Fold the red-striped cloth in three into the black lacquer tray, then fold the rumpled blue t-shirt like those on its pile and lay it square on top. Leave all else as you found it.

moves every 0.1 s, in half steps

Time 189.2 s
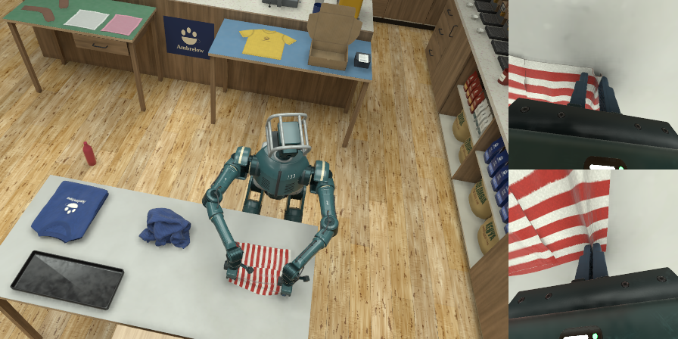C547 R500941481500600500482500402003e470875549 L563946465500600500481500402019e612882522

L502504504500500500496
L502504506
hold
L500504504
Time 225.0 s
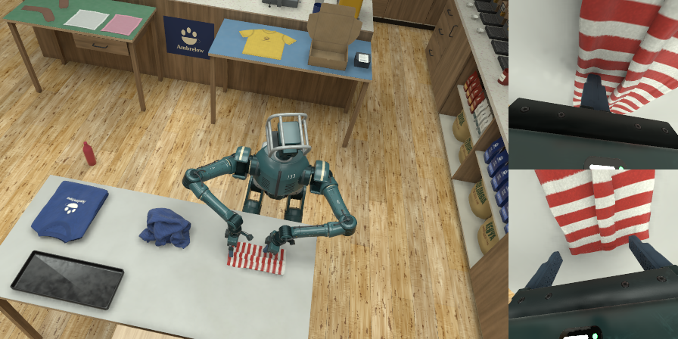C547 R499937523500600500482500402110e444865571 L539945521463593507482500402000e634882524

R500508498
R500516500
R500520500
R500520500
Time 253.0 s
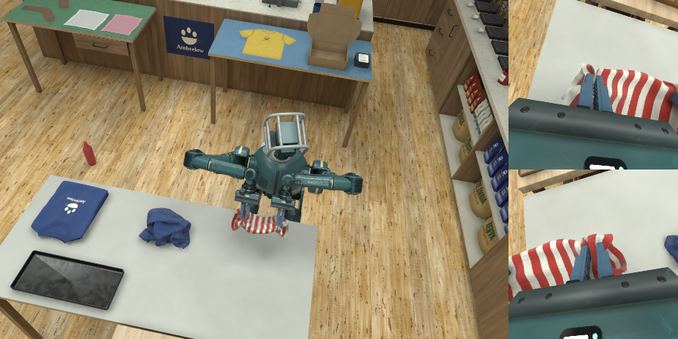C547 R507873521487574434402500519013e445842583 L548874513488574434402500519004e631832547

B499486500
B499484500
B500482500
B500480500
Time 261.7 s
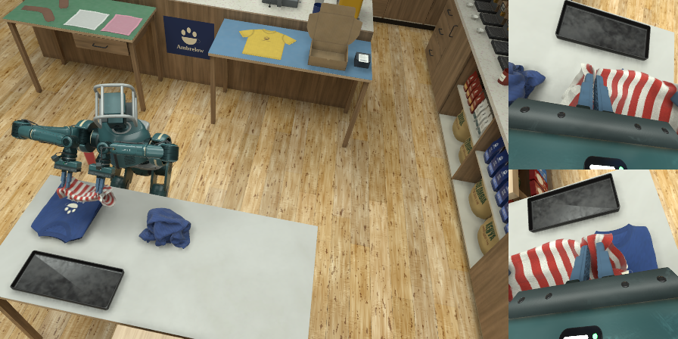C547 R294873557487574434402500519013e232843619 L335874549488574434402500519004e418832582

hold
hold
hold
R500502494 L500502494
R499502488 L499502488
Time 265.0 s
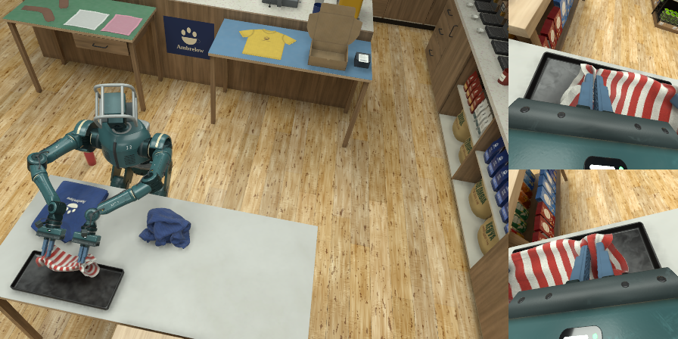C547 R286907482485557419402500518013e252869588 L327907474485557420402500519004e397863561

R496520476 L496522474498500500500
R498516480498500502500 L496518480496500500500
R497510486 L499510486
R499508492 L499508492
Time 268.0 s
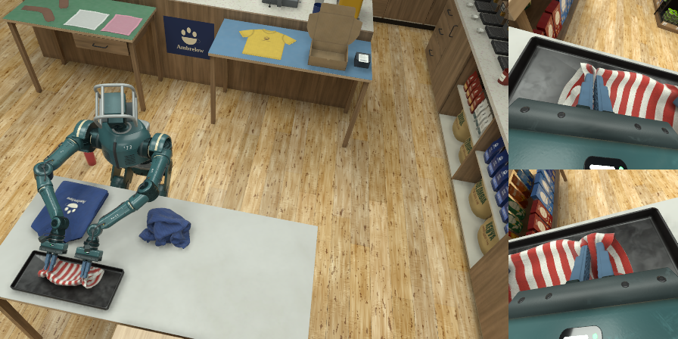C547 R285927476485556418402501518013e257881585 L327928468485556418402500518004e392877559

R497516486 L497516486
R497516484 L497516484
R497516484 L497516484
R497516486 L497514486
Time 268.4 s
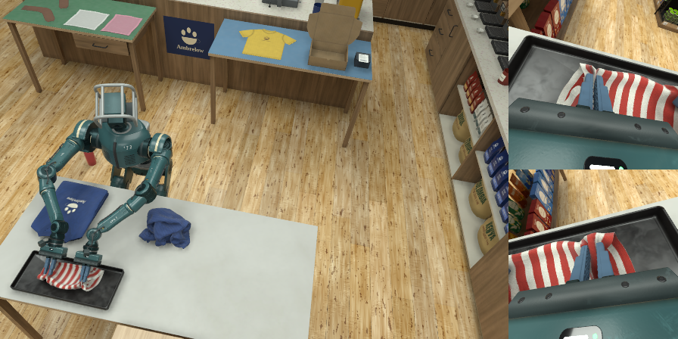C547 R285931472485556418402501518013e260884583 L326932464485556418402500518004e388881559

R497514486 L497514486
R497512486 L497514486
R499512488 L497512488
R497512490 L499512488
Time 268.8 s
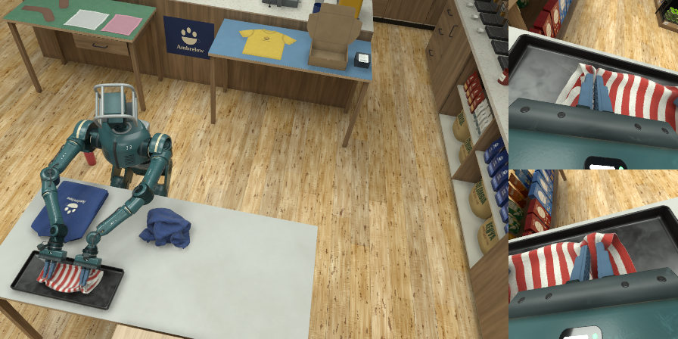C547 R284934469485556418402501518013e264887582 L325935462485556418402500518004e384884559

R499512490 L499512490
R499512490 L499512492
R499512492 L499512492
R499512492 L497512490
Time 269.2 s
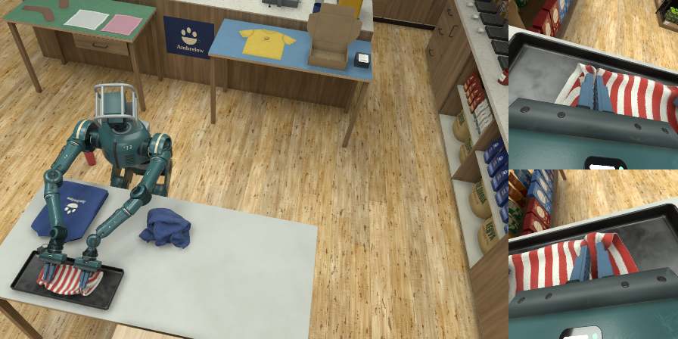C547 R284937467485556418402501518013e268890581 L325938459485556418402499518004e381888560

R497510492 L499510492
R498510494 L500510494
R500508496 L498508494
R498504496 L498506496
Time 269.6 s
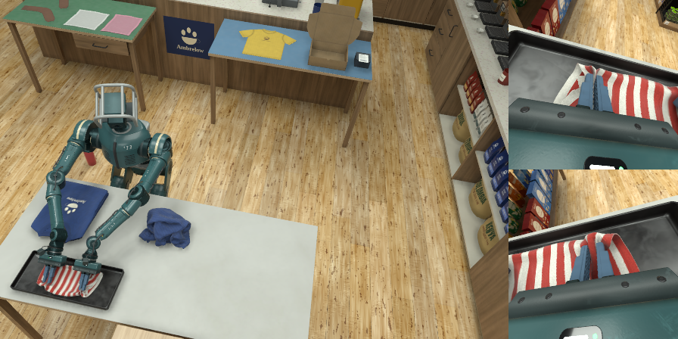C547 R283939466485556418402501518013e270892581 L325940458485556418402500518004e378891561

R500502496 L500504498
R500502498
hold
hold
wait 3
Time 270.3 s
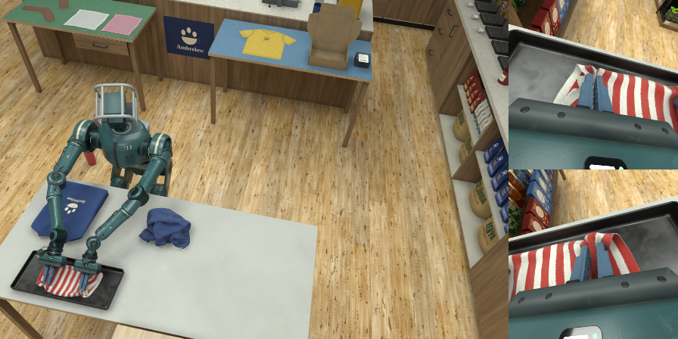C547 R283939465485556418402501518013e271892581 L325940458485556418402500518004e377891561

L500500498
hold
hold
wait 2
R500502500 L500502500
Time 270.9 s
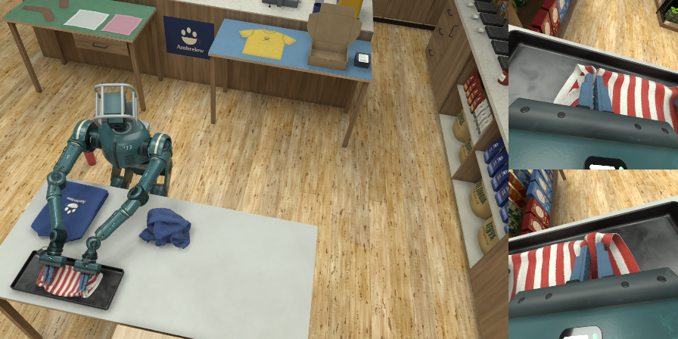C547 R283939465485556418402501518013e271892581 L325940458485556418402500518004e377891561

R500504500 L500504500
R502508500 L500508500
R502510500 L500510500
R500510500 L500510500
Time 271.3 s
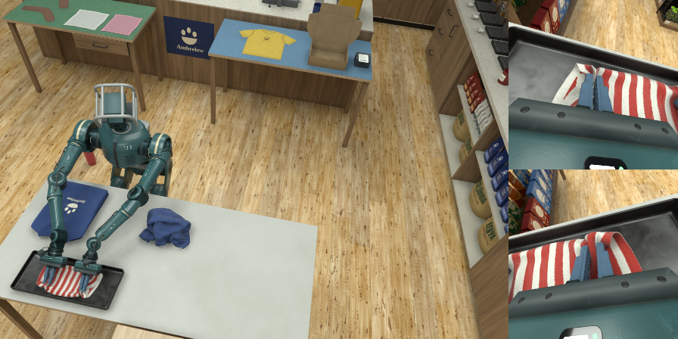C547 R283940465485556418402501518013e272893581 L325942458485556418402500518004e377892561

R498506500 L500506500
L500504500
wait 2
R498502500500500500510 L502502500502500500508
R496502500500500502511 L504502498502500500513
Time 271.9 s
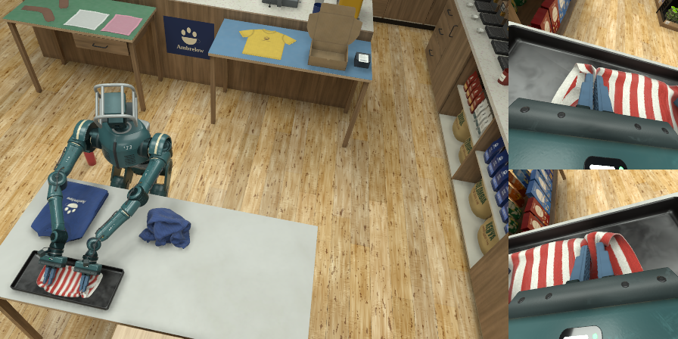C547 R283941465485556418402501518013e272893581 L325942458485556419402499518006e376893562

R494502502 L506502498500500500500
R494500502500500500505 L508502499500500500508
R494500502 L508502499
R496500500500500500504 L506500498500500500505
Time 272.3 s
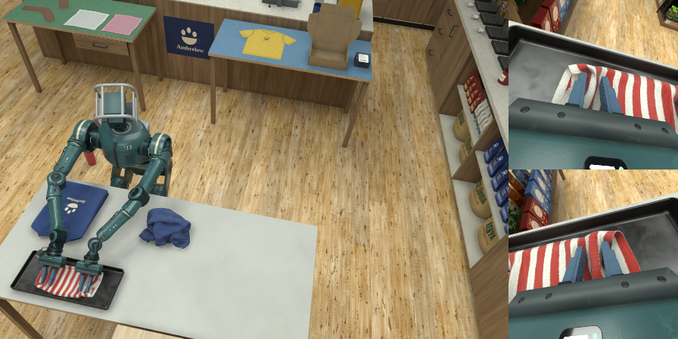C547 R282941466485555418402500518028e270893581 L326942458485556419402499518023e378892561

R494500500 L506500498
R494502500500500500505 L508502497500500500506
R496502502 L508502497
R496500502502500500505 L506502498500500500505
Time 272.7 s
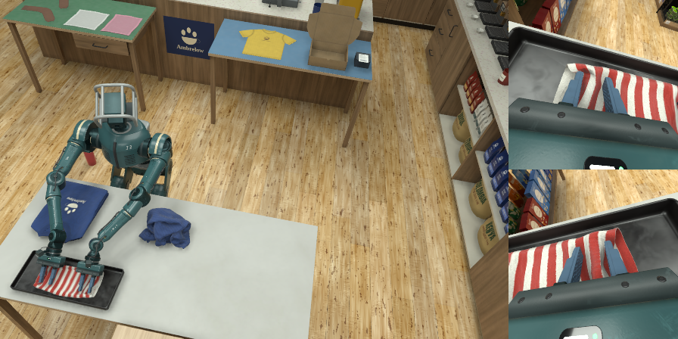C547 R281941466485555418402500518037e270893581 L328942457485556418402499518033e379892561

R494500502 L506500498
R494500500500500500504 L506502498500500500506
R494500500 L506502498
R496502502500500500505 L508502499502500500505
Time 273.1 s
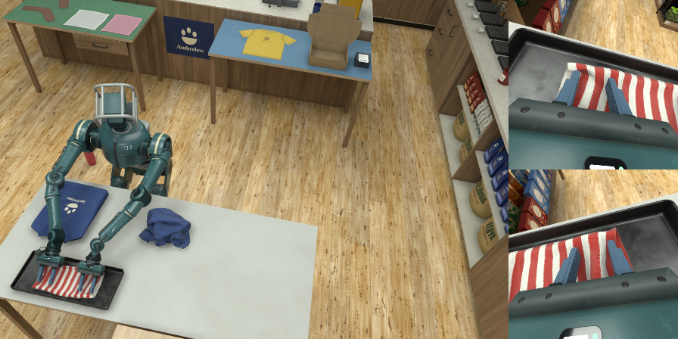C547 R280941466485556418402500518046e269893582 L329942457484556418402500518044e381892560

R496502502 L508502499
R496500500500500500505 L508502499500500500506
R494500500 L508502499
R494500502500500500504 L506502498500500500506
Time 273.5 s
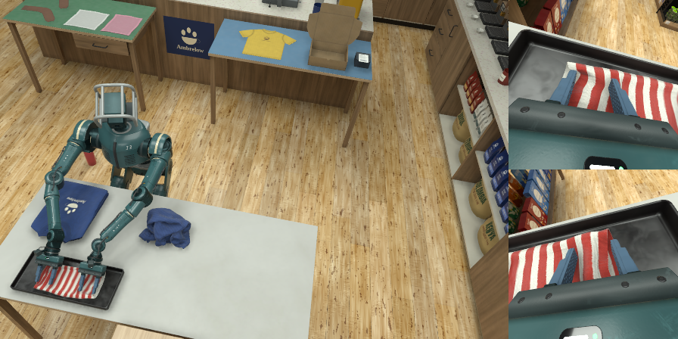C547 R279941466485556418402500518056e268893582 L330942457484556418402500519054e382892560

R496500502 L506502498
R496500500 L504502498
L504502498
R498502500
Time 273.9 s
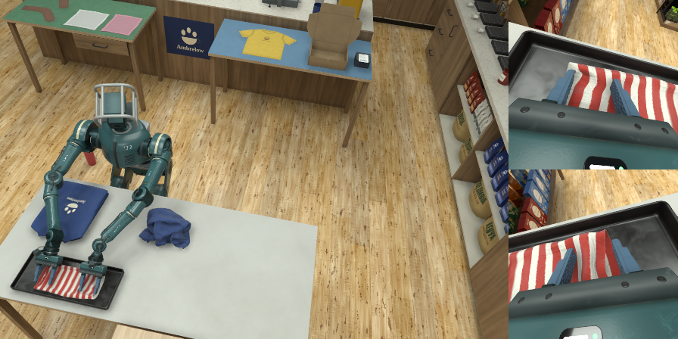C547 R278941466485556418402500518060e267893582 L331942456484556418402500519060e383891560

L502502500
hold
hold
R500496500 L502498500e500488500
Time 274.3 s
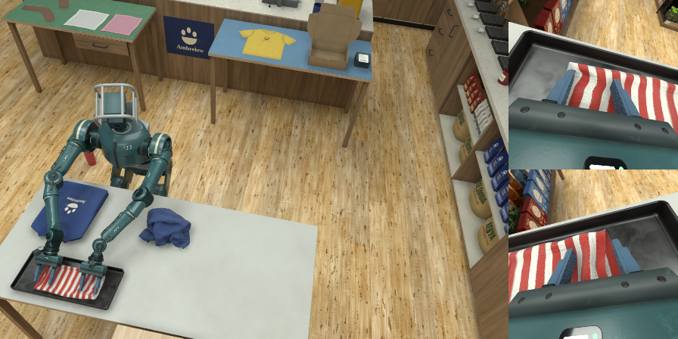C547 R278941467485556418402500518060e267893582 L331942457484556418402500519060e383891560

R500492502 L502494502e504486498
R502482504e490480501 L500484504
R502474506 L500474506
R501468508 L501466510
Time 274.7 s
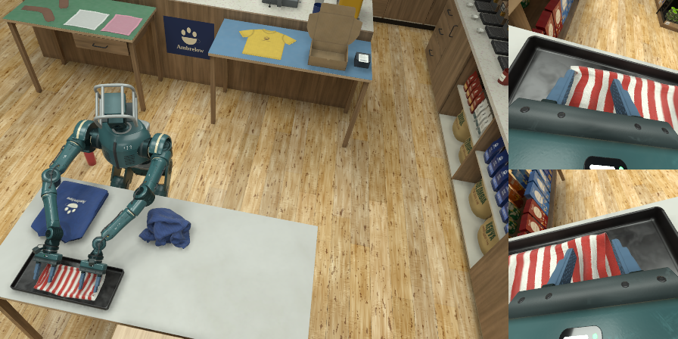C547 R278937467485555418402500518060e265889582 L332939457485556418402500518060e385888559

R501466510 L501464510
R503464512 L501462510
R501464512500500500503 L501464512500500500503
R503466514502500498500 L505466516502500500500
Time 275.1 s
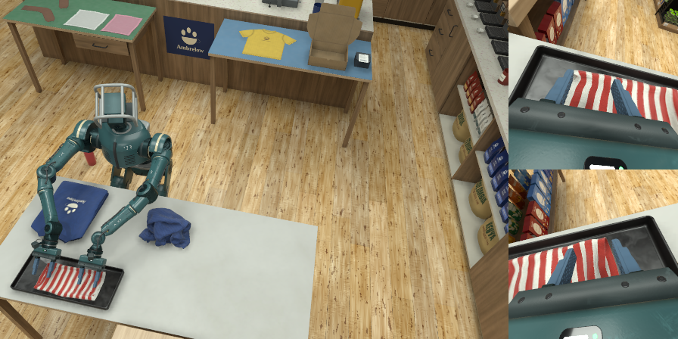C547 R278930470485556418402500518060e260884583 L332931460485556418402500518063e390882559

R503466518502500498505 L505464518504500500500
R502464524506500500500 L508462523506500498500
R502460530508500499503 L510462531508500499504
R503460536510500497500 L513460535510500499500
